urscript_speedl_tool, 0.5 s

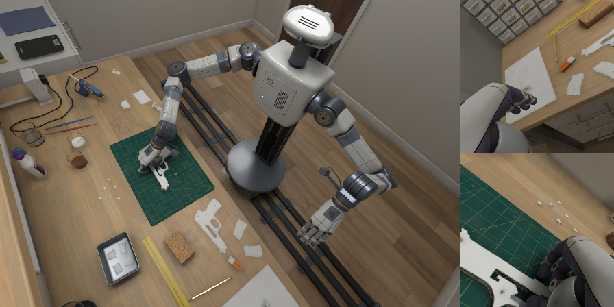R -250 943 483, 1 100 -4, -80 -2 -59, 14, tips 17 26 107, 17 67 108, 6 44 67, -10 42 59, -22 40 53. L 373 759 206, 0 100 0, 70 0 71, 96, tips 15 12 123, 21 -106 124, 4 -106 125, -13 -107 122, -28 -104 102. Base. Camera 948, 10 84 53, 99 -12 0

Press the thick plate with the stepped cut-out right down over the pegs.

speedl(in_tool([0.000, -0.001, -0.017, 0.00, 0.00, 0.00]), a=5) # right
rq_move(221) # right
set_thumb([0.000, 0.000, 0.000]) # right
set_index([0.002, -0.003, 0.002]) # right
set_middle([0.000, 0.001, 0.006]) # right
set_ring([0.000, -0.001, 0.009]) # right
set_little([0.001, -0.003, 0.011]) # right
speedl(in_tool([0.000, 0.000, 0.000, 0.00, 0.00, 0.00]), a=5) # left
rq_move(0) # left
set_thumb([0.000, 0.000, 0.000]) # left
set_index([0.000, 0.000, 0.000]) # left
set_middle([0.000, 0.000, 0.000]) # left
set_ring([0.000, 0.000, 0.000]) # left
set_little([0.000, 0.000, 0.000]) # left
set_base([0.000, 0.000, 0.000])
